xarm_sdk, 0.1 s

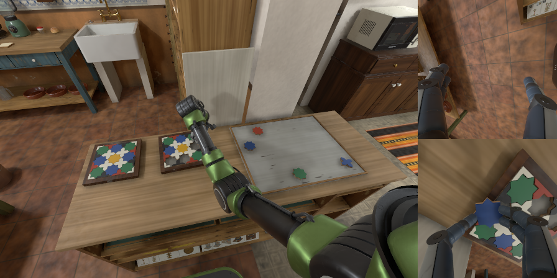R 702 -103 867, -1 1 -100, -68 73 1, 37, tips 0 -27 144, 12 28 146, -12 27 146. L 166 492 650, 13 42 -90, -27 -85 -44, 126, tips 0 75 145, 12 -74 147, -12 -74 146. Base. Head -12 47. Camera 111 -15 1499, 66 -14 -73, -21 -98 0
right.set_servo_cartesian([702.2, -103.1, 866.9, 179.2, -0.1, -136.9])
right.set_gripper_position(251)
right.move_thumb(0.0, -26.8, 144.4)
right.move_index(11.5, 27.6, 146.4)
right.move_middle(-11.5, 27.4, 146.4)
left.set_servo_cartesian([165.7, 492.0, 649.8, -153.8, 0.0, -17.7])
left.set_gripper_position(850)
left.move_thumb(0.0, 75.0, 145.1)
left.move_index(11.5, -74.1, 146.8)
left.move_middle(-11.5, -73.8, 146.5)
base.move(0.0, 0.0, 0.0)
head.move(-12.0, 47.1)

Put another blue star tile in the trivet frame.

right.set_servo_cartesian([694.5, -71.9, 863.1, 178.5, 0.0, -133.6])
right.set_gripper_position(150)
right.move_thumb(0.0, -15.2, 140.9)
right.move_index(11.5, 17.2, 143.5)
right.move_middle(-11.5, 18.0, 144.0)
left.set_servo_cartesian([165.8, 491.8, 650.0, -153.8, 0.0, -17.7])
left.move_thumb(0.0, 75.2, 145.0)
left.move_index(11.5, -73.9, 146.1)
left.move_middle(-11.5, -73.9, 146.2)
